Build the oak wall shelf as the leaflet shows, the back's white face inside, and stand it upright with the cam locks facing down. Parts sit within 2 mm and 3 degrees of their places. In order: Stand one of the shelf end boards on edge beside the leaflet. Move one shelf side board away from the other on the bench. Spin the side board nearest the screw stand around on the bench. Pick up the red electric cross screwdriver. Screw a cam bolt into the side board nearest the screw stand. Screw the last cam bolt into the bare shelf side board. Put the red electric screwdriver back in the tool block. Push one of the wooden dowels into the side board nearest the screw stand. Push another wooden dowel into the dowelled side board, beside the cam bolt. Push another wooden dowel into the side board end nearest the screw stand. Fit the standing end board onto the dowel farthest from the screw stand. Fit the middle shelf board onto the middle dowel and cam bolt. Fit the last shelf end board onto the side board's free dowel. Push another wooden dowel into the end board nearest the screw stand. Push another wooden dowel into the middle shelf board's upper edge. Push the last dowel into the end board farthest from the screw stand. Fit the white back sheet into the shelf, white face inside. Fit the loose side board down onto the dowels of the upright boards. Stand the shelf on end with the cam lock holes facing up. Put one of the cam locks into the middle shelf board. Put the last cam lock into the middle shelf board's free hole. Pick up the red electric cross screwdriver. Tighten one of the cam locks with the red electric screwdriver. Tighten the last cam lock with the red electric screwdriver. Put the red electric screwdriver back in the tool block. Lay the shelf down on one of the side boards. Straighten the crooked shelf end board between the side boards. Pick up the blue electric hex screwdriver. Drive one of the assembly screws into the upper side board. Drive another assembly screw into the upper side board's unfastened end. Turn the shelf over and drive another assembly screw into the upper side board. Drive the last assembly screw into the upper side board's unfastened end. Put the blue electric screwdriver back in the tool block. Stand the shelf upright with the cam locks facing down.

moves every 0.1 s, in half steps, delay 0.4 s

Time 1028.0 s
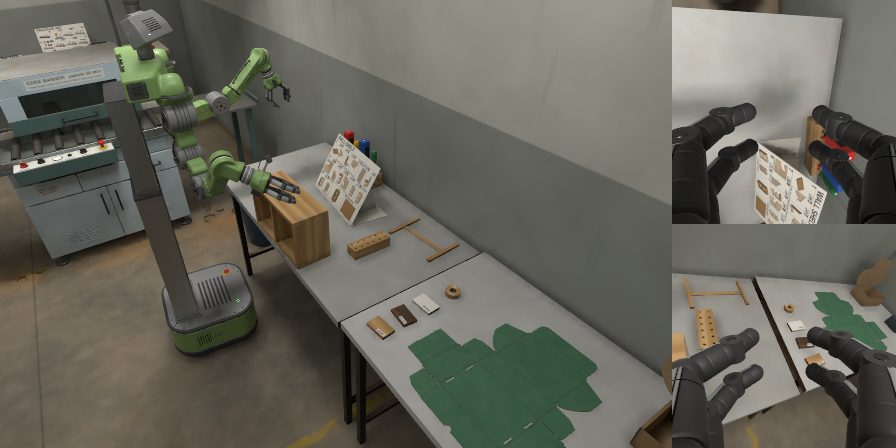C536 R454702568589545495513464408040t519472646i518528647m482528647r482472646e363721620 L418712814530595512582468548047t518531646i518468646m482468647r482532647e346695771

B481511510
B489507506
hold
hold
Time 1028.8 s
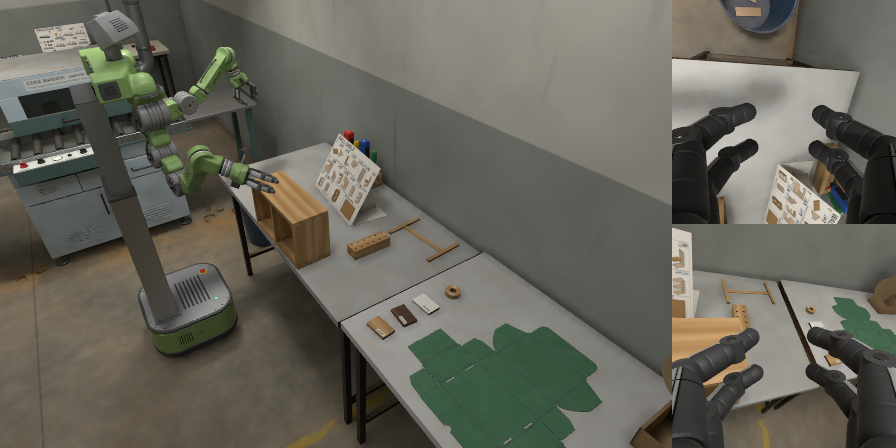C536 R436701583589545503522464409040t519472646i518528647m482528647r482472646e342721627 L378711825529595515577468555047t518531646i518468646m482468647r482532647e311695775

hold
hold
hold
hold
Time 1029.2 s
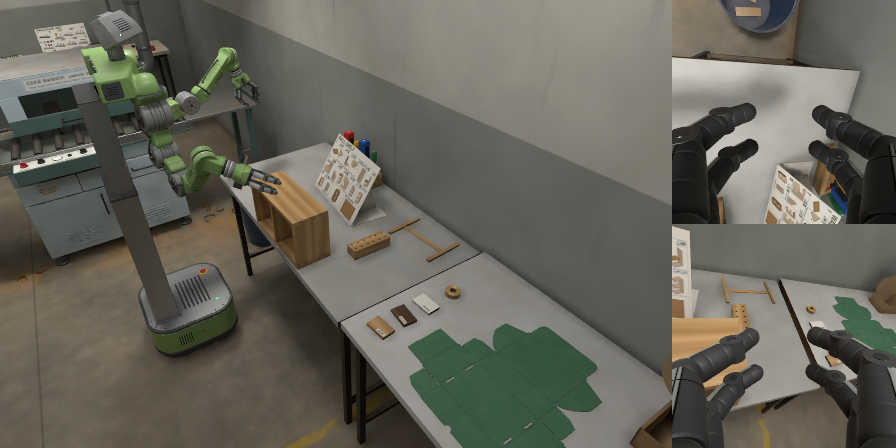C536 R438702583589545503522464409040t519472646i518528647m482528647r482472646e342721627 L380712824528595515578469555047t518531646i518468646m482468647r482532647e311695775

R484522511506494496500 L498480504502492494500
R469542523512490492500 L496458508504486488500
R467546523512490490500 L494444512505480484500
R473538521510492492500 L496438514505476482500
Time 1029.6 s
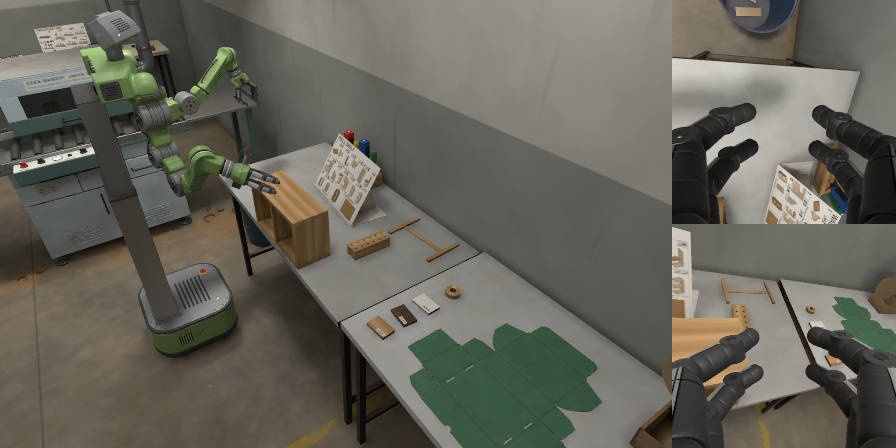C536 R437702583589545503522464409040t519472646i518528647m482528647r482472646e342721627 L379712825528595515577468555047t518531646i518468646m482468647r482532647e311695775

R471550525512490492500 L503442520505476484500
R467566531516486491500 L507452524502480486500
R465580537518484489500 L509466526502484490500
R463582541518484489500 L509476526502486494500
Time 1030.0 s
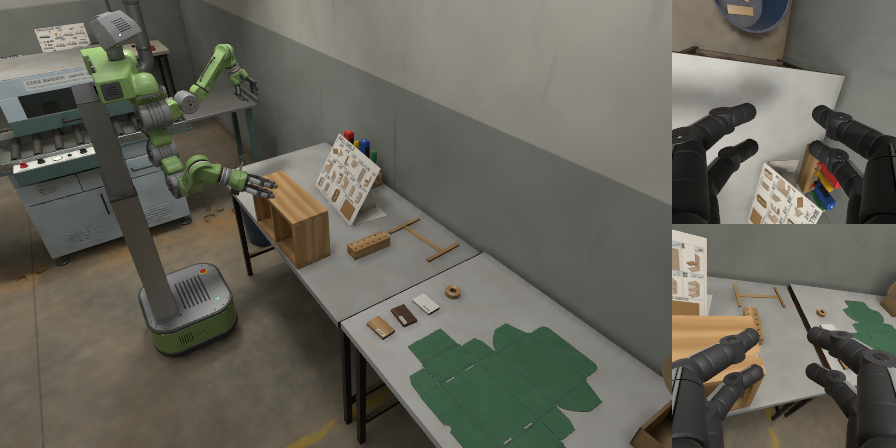C536 R433709587591541511525468408040t519472646i518528647m482528647r482472646e337725631 L379704826533592520570462561047t518531646i518468646m482468647r482532647e311693775

R467576539516486489500 L513482532502486496500
R473564533514488490500 L517486539502486496500
R479552527510490494500 L511492526
R483550525510492494500
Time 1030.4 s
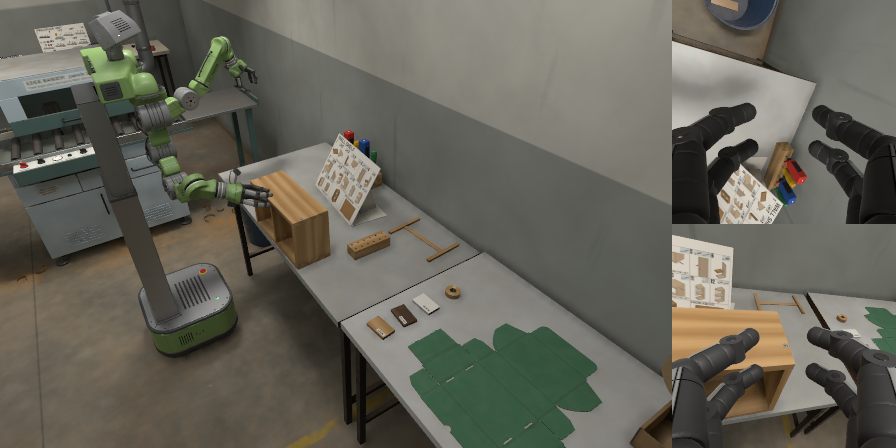C536 R427722593592533523531477408040t519472646i518528647m482528647r482472646e330731638 L381694831539588527555454569047t518531646i518468646m482468647r482532647e312689777

R481564533512490492500
R479578541516488491500
R480586547516488491500
R484582546516490491500
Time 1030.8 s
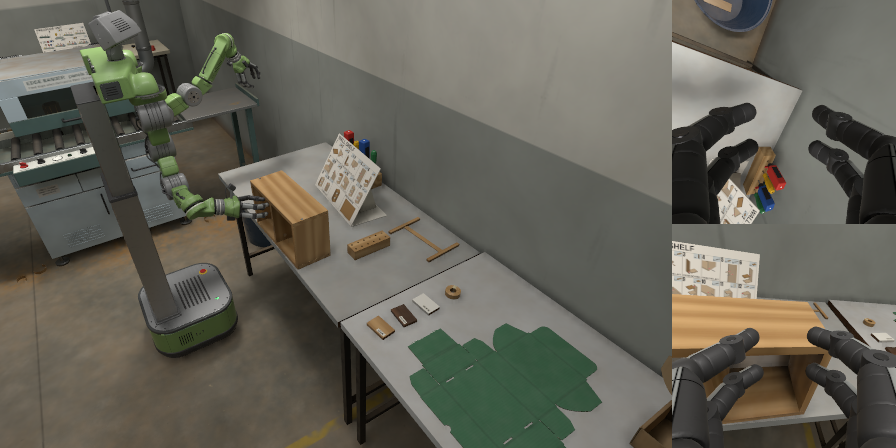C536 R421736601591524534538484409040t519472646i518528647m482528647r482472646e324735644 L385691838538587531548452574047t518531646i518468646m482468647r482532647e315686780

R489566538512492492500
R493550530508494496500
R495552532508492496500 L498498500
R497562540512492494500
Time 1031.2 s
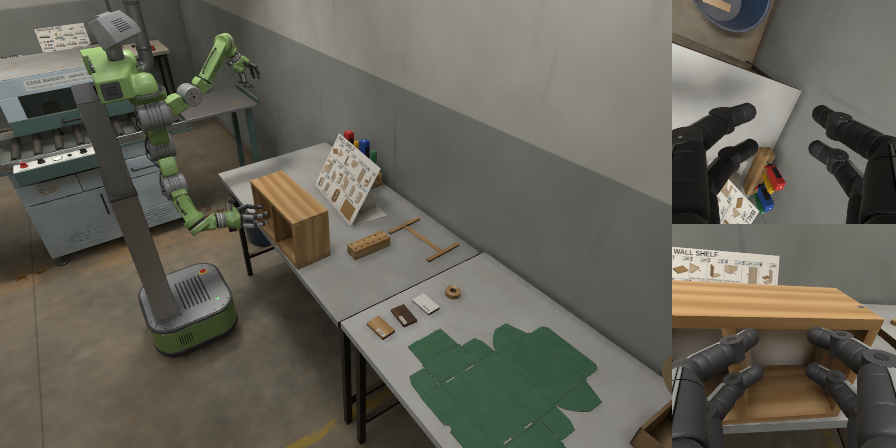C536 R417752610589514543544491411040t519472646i518528647m482528647r482472646e322739649 L384691838538587532548452573047t518531646i518468646m482468647r482532647e315686780

R505564542512492494500
R511558538508494496500
R507534524504496498500
hold
